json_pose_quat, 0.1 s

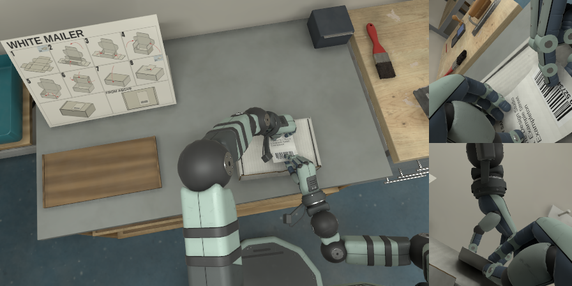R 447 -18 100, 78 36 -52, 59 -11 80, 0, tips 12 32 104, 14 46 105, 5 38 53, -9 36 47. L 522 -14 89, 0 -1 -100, -26 97 -1, 24, tips 13 -20 104, 18 -57 105, 3 -57 105, -10 -58 102. Base. Camera 226 212 1006, 31 -3 -95, -11 -99 -1
{"right": {"position": [0.447, -0.018, 0.100], "rotation": [0.188, 0.593, 0.639, 0.453], "gripper": 0.000, "thumb": [0.012, 0.032, 0.104], "index": [0.014, 0.046, 0.105], "middle": [0.005, 0.038, 0.053], "ring": [-0.009, 0.036, 0.047]}, "left": {"position": [0.522, -0.014, 0.089], "rotation": [0.000, 0.131, -0.991, 0.003], "gripper": 0.024, "thumb": [0.013, -0.020, 0.104], "index": [0.018, -0.057, 0.105], "middle": [0.003, -0.057, 0.105], "ring": [-0.010, -0.058, 0.102]}, "base": [0.000, 0.000, 0.000]}

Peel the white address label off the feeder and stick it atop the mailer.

{"right": {"position": [0.448, -0.018, 0.099], "thumb": [0.013, 0.031, 0.104], "index": [0.014, 0.047, 0.105]}, "left": {"position": [0.522, -0.013, 0.083], "rotation": [0.003, 0.132, -0.991, -0.001], "gripper": 0.014, "thumb": [0.014, -0.030, 0.103], "index": [0.018, -0.053, 0.104], "middle": [0.003, -0.055, 0.105]}}
